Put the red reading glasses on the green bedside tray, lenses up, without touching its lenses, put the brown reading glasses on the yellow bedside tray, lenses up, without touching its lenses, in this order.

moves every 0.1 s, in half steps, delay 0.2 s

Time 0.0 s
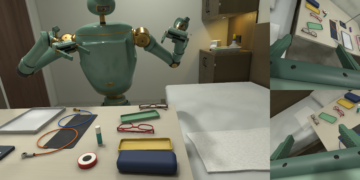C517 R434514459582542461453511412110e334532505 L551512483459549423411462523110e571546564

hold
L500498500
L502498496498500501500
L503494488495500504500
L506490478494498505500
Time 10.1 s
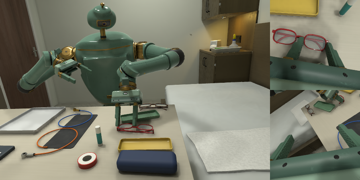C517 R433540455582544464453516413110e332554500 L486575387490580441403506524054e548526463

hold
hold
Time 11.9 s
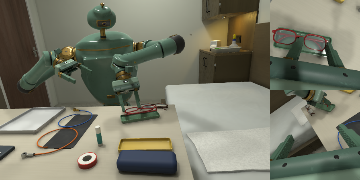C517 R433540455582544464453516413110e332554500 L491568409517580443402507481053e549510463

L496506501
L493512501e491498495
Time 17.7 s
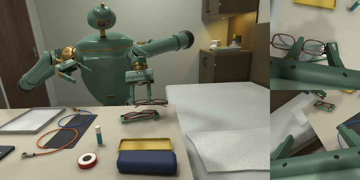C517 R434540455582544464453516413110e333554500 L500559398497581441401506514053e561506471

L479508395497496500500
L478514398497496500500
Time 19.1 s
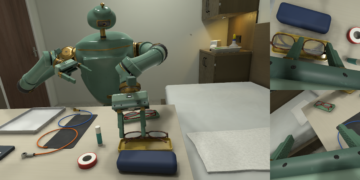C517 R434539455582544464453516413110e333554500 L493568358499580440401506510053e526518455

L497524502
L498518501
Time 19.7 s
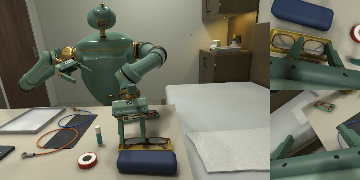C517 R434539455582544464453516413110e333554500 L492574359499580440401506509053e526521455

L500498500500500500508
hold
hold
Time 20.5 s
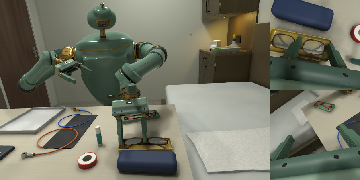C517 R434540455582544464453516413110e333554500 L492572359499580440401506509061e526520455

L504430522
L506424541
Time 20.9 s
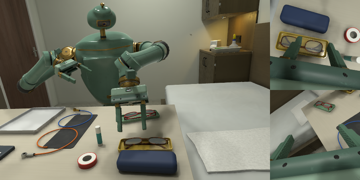C517 R433540455582544464453516413110e333554500 L493560362499580440401506509061e533511457

L510448568e551450526
L508468552e533464520
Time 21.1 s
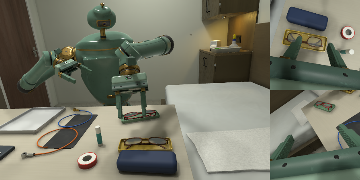C517 R434539455582544464453516413110e333554500 L494551369499579439401506509061e540506460

L505484532e520482512
L503494513e504494502
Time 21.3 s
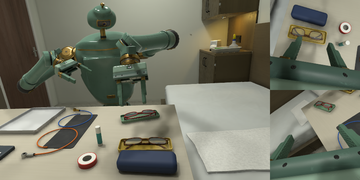C517 R434539455582544464453516413110e333554500 L495546376499579439401506509061e544501463

L501498504
hold
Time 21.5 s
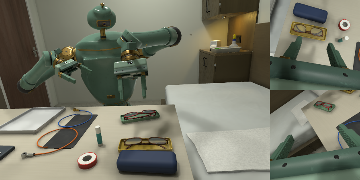C517 R434539455582544464453516413110e333554500 L495545378499579439401506509061e545501463

hold
hold
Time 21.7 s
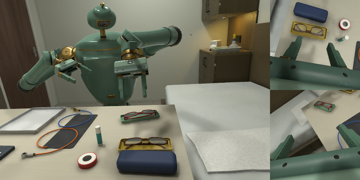C517 R434539455582544464453516413110e333554500 L495545378499580440401506509061e545501463

hold
hold
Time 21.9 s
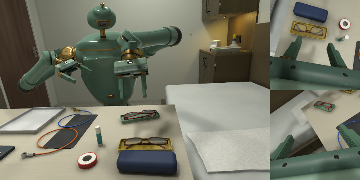C517 R434540455582544464453516413110e333554500 L495545378499580440401506509061e545501463

hold
hold
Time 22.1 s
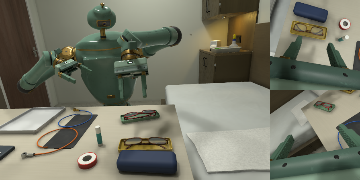C517 R434539455582544464453516413110e333554500 L495545378499580440401506509061e545501463

hold
hold
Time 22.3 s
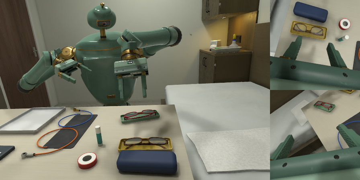C517 R434539455582544464453516413110e333554500 L495545378499580440401506509061e545501463

done
